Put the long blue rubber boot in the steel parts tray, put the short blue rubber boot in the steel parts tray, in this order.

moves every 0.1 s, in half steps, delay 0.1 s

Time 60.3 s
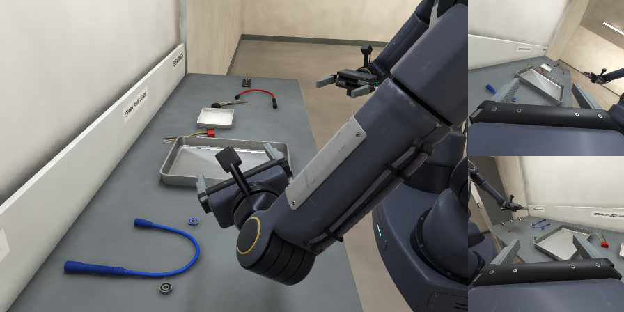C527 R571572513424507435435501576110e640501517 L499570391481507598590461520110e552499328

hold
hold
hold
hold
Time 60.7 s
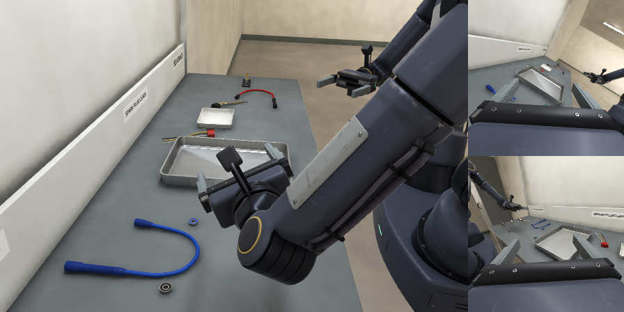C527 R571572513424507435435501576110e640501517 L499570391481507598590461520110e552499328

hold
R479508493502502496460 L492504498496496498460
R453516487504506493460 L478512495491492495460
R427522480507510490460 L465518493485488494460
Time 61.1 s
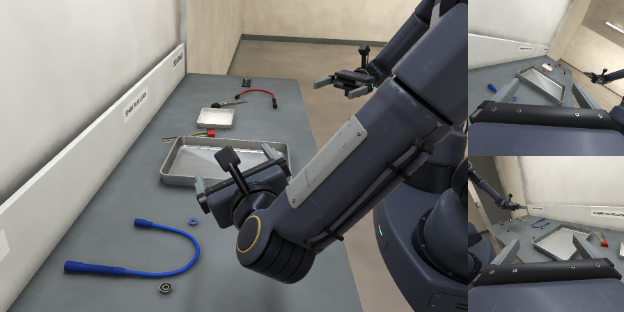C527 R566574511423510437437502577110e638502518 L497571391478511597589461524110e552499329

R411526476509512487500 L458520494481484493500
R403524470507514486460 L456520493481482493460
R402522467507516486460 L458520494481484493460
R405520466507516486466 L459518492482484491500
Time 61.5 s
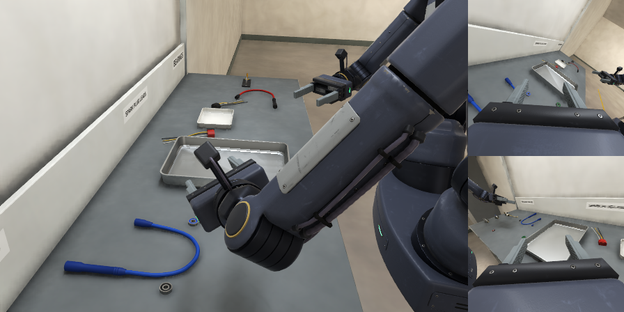C527 R545579505419521445445504583065e632502520 L487576390468525592583460539059e552498331

R404518463506514485500e468512517 L459516492482484491500
R409514462505514487500 L461516493483484493500
R408512456505516487500 L461516493483484493500
R413512455505514487500 L462516491483486493500
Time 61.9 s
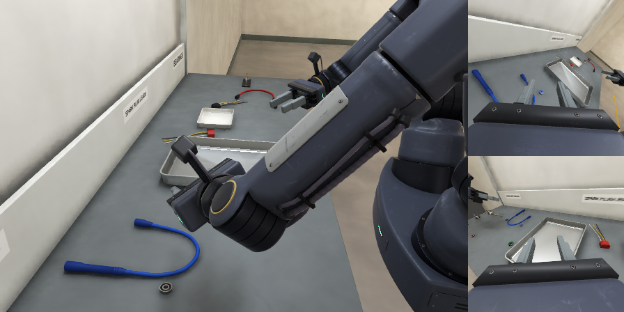C527 R524583497416531455454506589045e624505524 L478580388460538583575461554045e551497334

R419512456503514486500 L465514493483486493500
R434508461503512490500 L471510494487488495500
R450504467502508492500 L478508495489490494500
R458504472502508492500 L482508495491492495500
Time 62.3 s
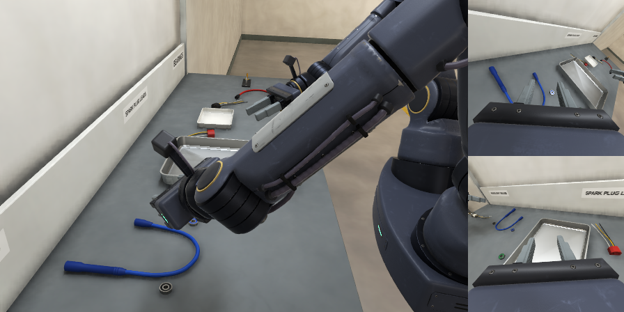C527 R509586488416539462462508592045e614511529 L471583387455549575568464564045e550496337

R465504473502506492500 L484506496492494498500
R466504473501506494500 L486506497492494498500
R466504473503506495500 L485506494493494496500
R464504470503508495500 L482508495493494496500
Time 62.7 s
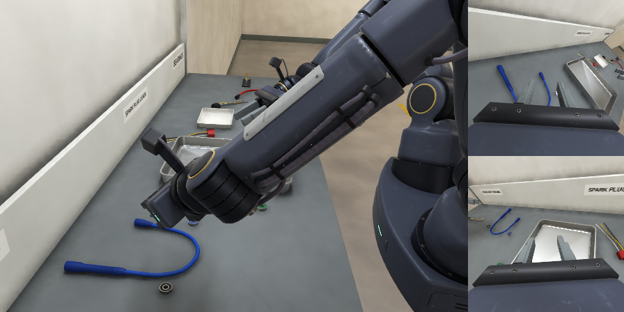C527 R501587482417544466466509594045e603509525 L467584386453554570564466569045e549496339

R459504465502508492500 L482510495491492495500
R459506463500508491500 L480510494489490494500
R458508460500508491500 L479508496488490496500
R457508457503508490500 L479510496488492496500
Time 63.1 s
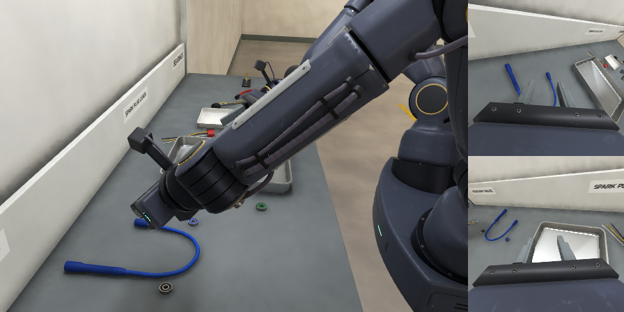C527 R491589474418549471472510595045e589504514 L462587385451561562558470576045e547496342

R457508453503510490500e434472414 L478510495491492495500
R460508452503510490500e437472404 L476510494491490495500
R461508453503508490500e445478406 L479512493488490496500
R464508452503508490500e452484405 L479512496488490496500
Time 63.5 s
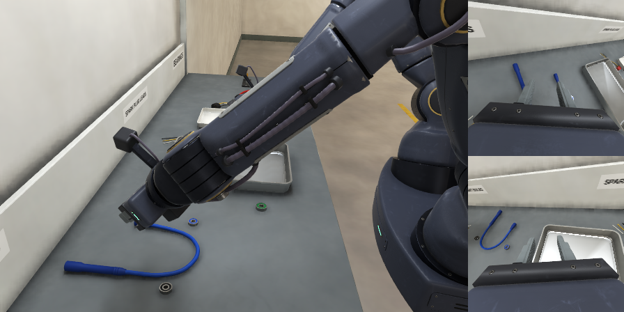C527 R481591464420556477479510597045e575498495 L457590384449567554552474582045e544497346

R468510454503508490500e459490406 L479510496491492495500
R468510449501508489500e462494399 L478512495489492494500
R464514443502510488500e463502390 L476514494487490495500
R459518431505512487500e463510372 L471520494485488494500
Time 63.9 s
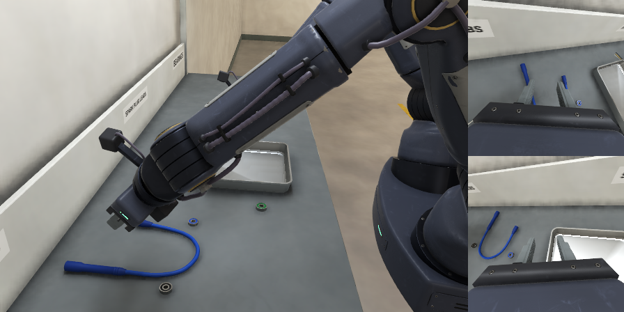C527 R473594453424563483486511599045e567497474 L451593383449573545545479587045e541498353

R458522420506512485500e467520363 L466524491485486494500
R461524414506512485500 L464526490483484493500
R465526412507512483500 L463528492481484493500
R469530407507514481500e476550404 L463530494481484493500
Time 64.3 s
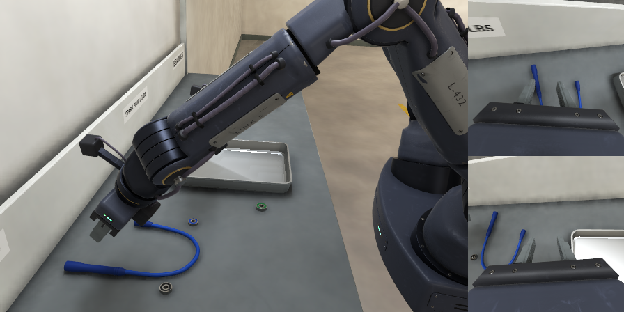C527 R464600434431572492496507600045e561503447 L443599381449581529534488593045e535503367

R474532412508514484500e473554430 L463534492481484493500
R482528425509512487500e474550455 L470528493485486494500
R490522445506510489500e477542475 L478522495488490496500
R496516460504506493500e481534485 L486516497490494497500
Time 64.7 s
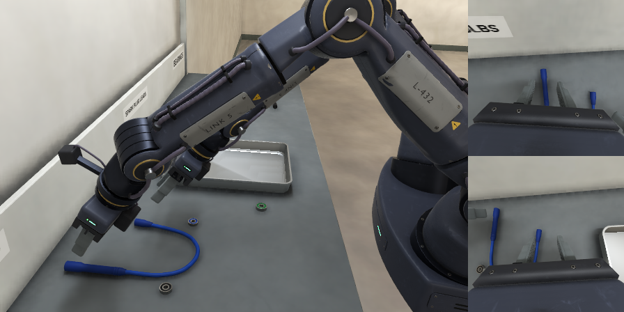C527 R459606418440580503506501600045e556513435 L436606379451586515524497597045e530511380

R498512474503504495500e486524493 L491512500494496499500
R499504488e492514498 L497504501496496498500
L500498500498498499500
hold
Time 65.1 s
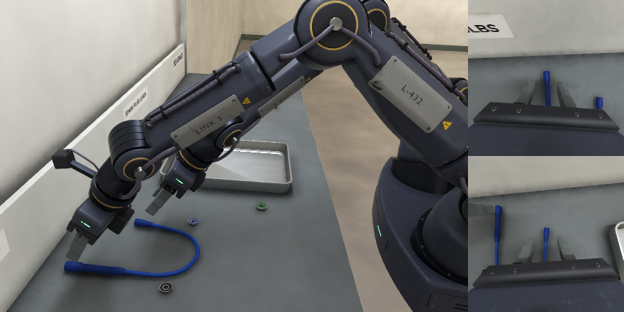C527 R458608414442581505508500600045e554517434 L434607379452587511522500598045e529514383

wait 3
L504498502
R503496504
hold
hold
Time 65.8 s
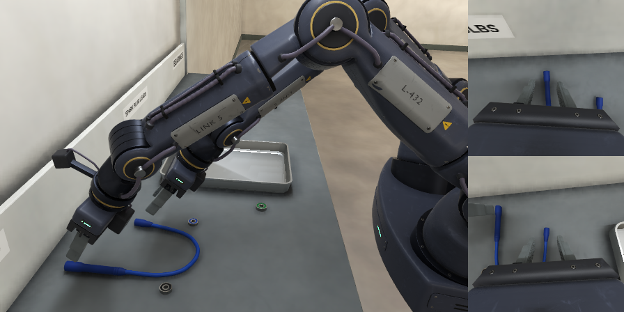C527 R458608414442581505508500600045e554516434 L434607379451587511522500598045e529514383

hold
R496510503 L498510504
R487524504e476526517 L490524506
R476538508e464542526 L480538508
R469542508e465550520 L476544508
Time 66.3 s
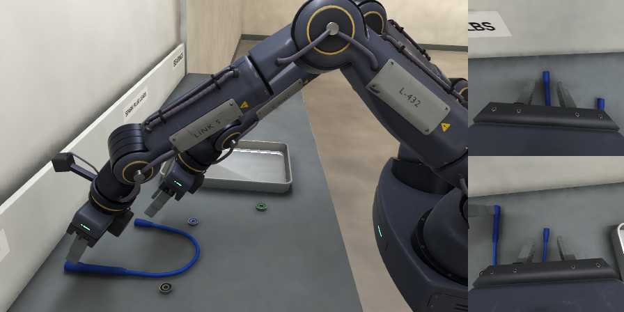C527 R456612415442581505508500600045e550521437 L432611380451587511522500598045e526519384

R473540504 L480542508
R481530501499498502500 L486530506
R487520502 L491520504
R492512503 L494514503
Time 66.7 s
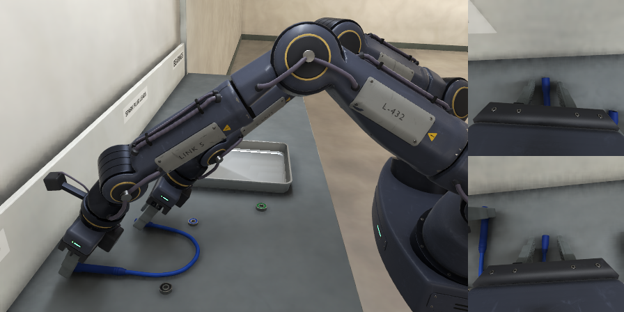C527 R450620416441581504507500600045e545529438 L428620381452587511522500598045e522526384

hold
hold
R502498501
L502498501
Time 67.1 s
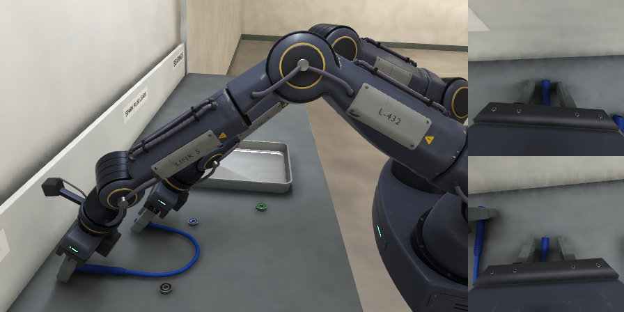C527 R449621416441581504507500600045e545531438 L427621381451587511522500598045e521527384

R502498501500500500460 L502498501500500500460
R502498501500500500460 L502498501500500500460
R502498501500500500460 L502498501499500502460
hold
L504496502500500500469
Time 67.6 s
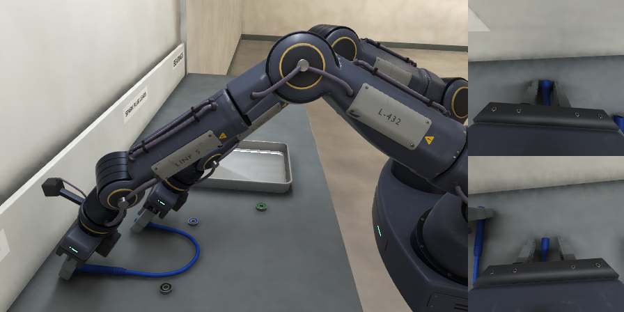C527 R449621416441581504507500600030e545531438 L427622381451587511522500598020e521528384

R504498502500500500470
hold
L502498501
R504494502 L502494501
R502472501 L502476501
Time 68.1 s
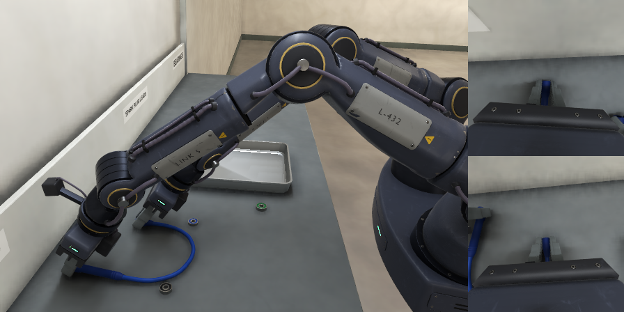C527 R449621416441581504507500600015e545531438 L427621381451587511522500598017e521527384

R502446501 L504454502
R504416502 L504430502
R506400505 L504414505
R513396518 L513410518
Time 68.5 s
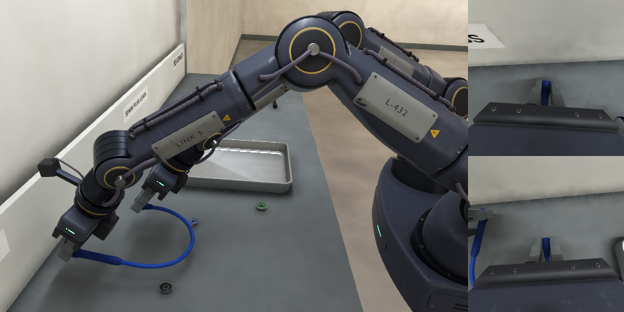C527 R449604416441581504507500600015e548521442 L427607382451587511522500598017e525520385

R522408536 L521420538
R535432563500504500500 L532442564500504500500
R545458582500506500500 L542464585500506500500
R550480589500506500500 L547482592500504500500
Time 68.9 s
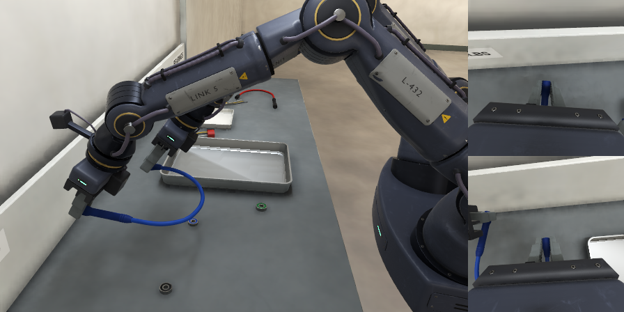C527 R456590428441581506510500600015e556507452 L433595395451586512524500597017e534512392

R553490593 L548492597500504500500
R553496593500504500500 L548496597500506500500
R556496597500506500500 L549496600500506500500
R556496597 L550494598500504500500
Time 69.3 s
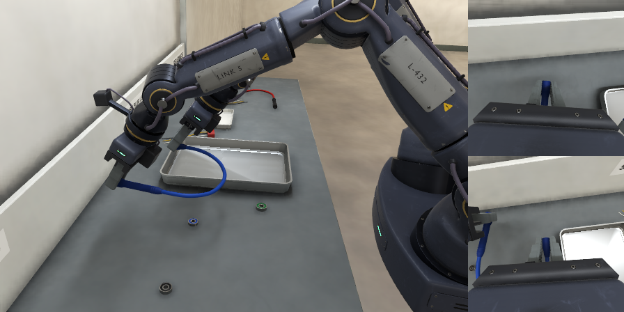C527 R468588449441580508513500599015e565498464 L443593416452586514527500596017e543509403

R553494593501504498500 L548496597500504500500
R553496593501506498500 L548496597500506500500e545516564
R554496591500506500500 L548496595500506500500e552526574
R555496594 L550494598500506500500e552530570
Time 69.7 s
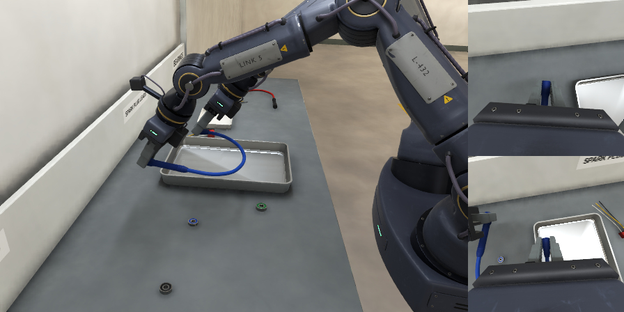C527 R479588469442581510517500599015e575492474 L454593437452586516531500595017e554511417

R555494594500504500500 L550494598e549530557
R553496593501506498500 L548496597500504500500e547536556
R550496589 L545496591500504500500e550548560
R543496577500504500500 L540496579500504500500e546558558
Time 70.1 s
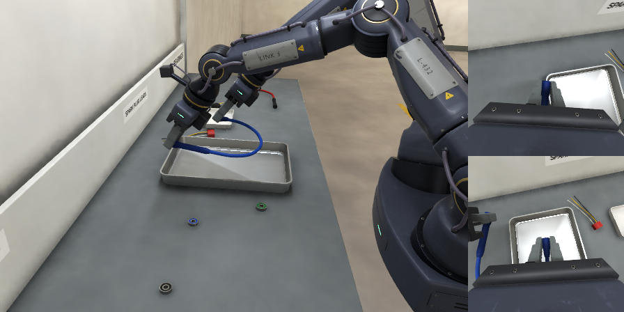C527 R491587490442581512520500598015e585489486 L464592459453586517533500594017e565519431

R535496559500504500500 L531498561500504500500e539564550
R524496540 L521498542e528558537
R517496524 L515498528502502501500e518544525
R509498509 L509496514e509524514
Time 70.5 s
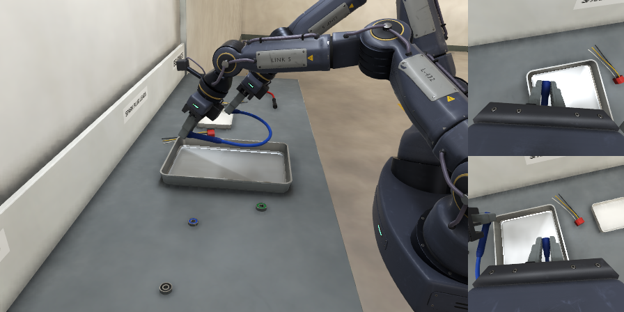C527 R496586501443581513521500598015e590489492 L469592470453586518535500594017e572531439

hold
L500498496
hold
hold
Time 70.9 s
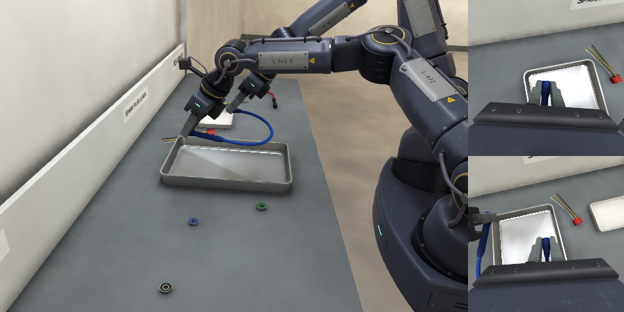C527 R496586501443581513521500598015e590489492 L469592470453586518535500594017e573532440

hold
R502498496 L502498496
R503498495 L501498494
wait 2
R502498496
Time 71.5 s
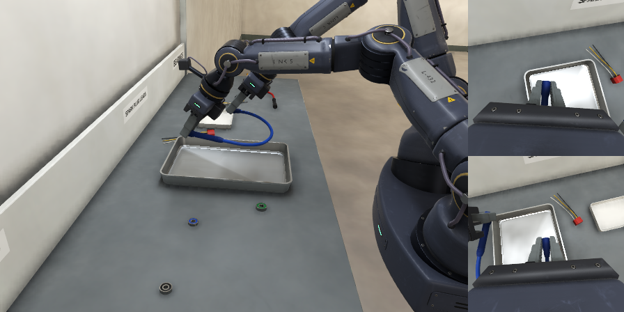C527 R496586500443581513521500598015e591488492 L469592470453586518535500594017e573532440

hold
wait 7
R501512498 L502516496
R501528498 L502536496
R502542496 L499556497498500499500
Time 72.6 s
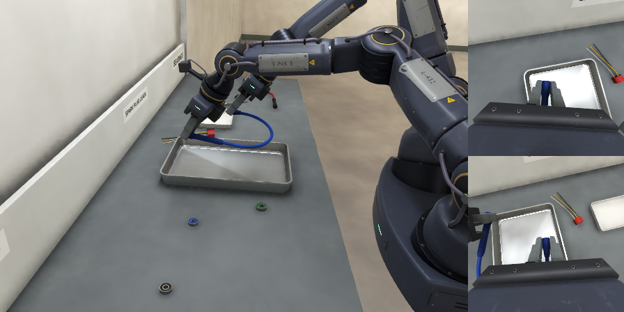C527 R496590500443581513521500598015e588489491 L469596470453586518535500594017e573533440

R502548496 L499568497
R499548497 L502572496
R501544498 L502572496e494538508
R502534496 L502562496e494538508
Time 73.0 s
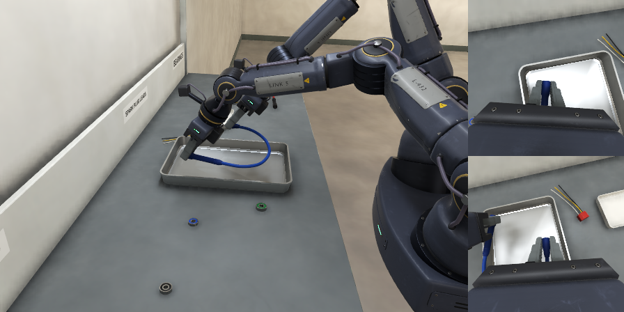C527 R496600501443581513521500598015e579492486 L469612469453587517535501594017e571541442

R502524496 L501546498
R504516497 L503530499
R504512497 L503520499
R501504498 L502510496
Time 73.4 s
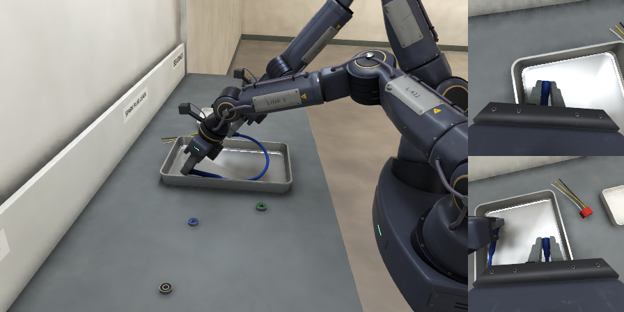C527 R496605500443581513521500598015e575493482 L469620470453587517535501594017e570545443

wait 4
L501498498500500500517
hold
hold
hold
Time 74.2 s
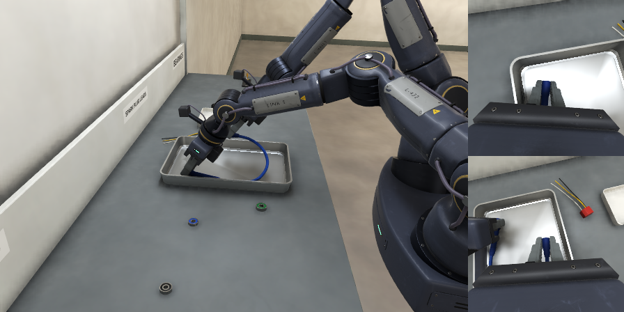C527 R496605500443581513521500598015e574494482 L469620469453587517535501594017e570545443

hold
hold
L504496497
R502504496 L506480497
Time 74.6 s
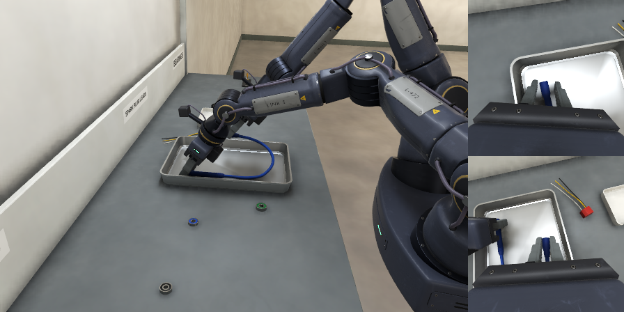C527 R496605500443581513521500598015e574494482 L469620469453587517535501594034e570545443

R502512496 L509460496
R502524496 L517438493502500501500
R504532497 L525420491
R503536499 L531414489e536456496
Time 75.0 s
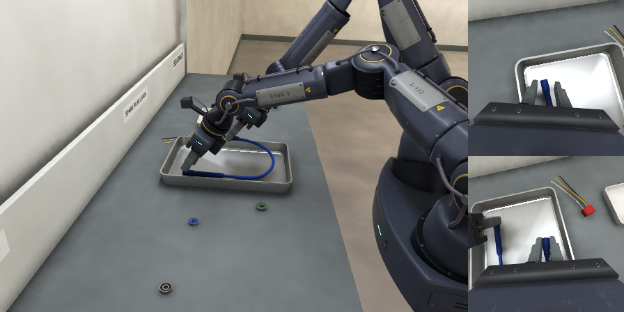C527 R496609500443581513521500598015e569496478 L472610469453586518535500594034e574536442

R501538498 L535416484e539460495
R501534498 L534432486
R502528496 L527444487
R502520496 L519456490e515468488
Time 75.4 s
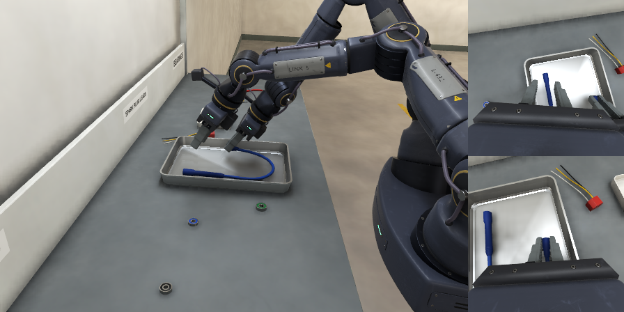C527 R496617501443581513521500598015e562502473 L479594466453586518535500594034e583528440

R501512498 L514472494
R503506499 L509486496
hold
hold
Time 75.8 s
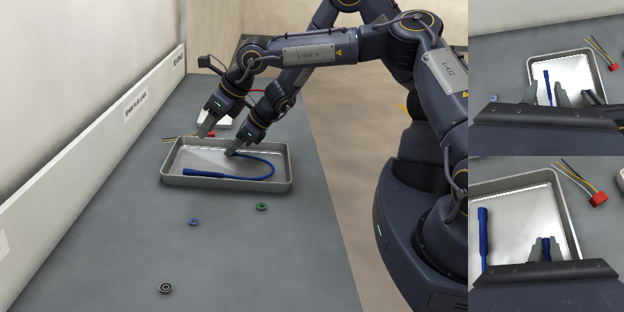C527 R496620500443581513521500598015e560503472 L481589465453586518535500594034e585525439

hold
R501498498500500500519
hold
hold
hold
